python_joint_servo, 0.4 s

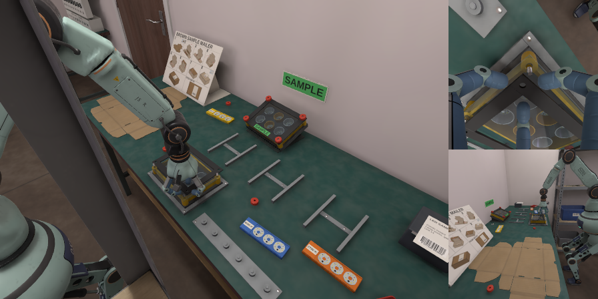R joints 14 27 114 5 30 -125, 410 -113 56, 0 0 -100, -29 96 0, 40, tips 0 -28 133, 24 14 132, -24 14 132. Torso joints 227. Base. Camera 161 -619 694, 48 59 -65, 75 -66 -4
arm.servo_j([0.252, 0.471, 1.984, 0.085, 0.517, -2.188])
arm.gripper.move(0.040)
arm.move_thumb(0.000, -0.028, 0.133)
arm.move_index(0.024, 0.014, 0.132)
arm.move_middle(-0.024, 0.014, 0.132)
torso.move(0.227)
base.move(0.000, 0.000, 0.000)

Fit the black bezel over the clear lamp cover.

arm.servo_j([0.252, 0.476, 1.984, 0.087, 0.511, -2.189])
arm.gripper.move(0.032)
arm.move_thumb(0.000, -0.023, 0.133)
arm.move_index(0.020, 0.012, 0.132)
arm.move_middle(-0.020, 0.012, 0.132)
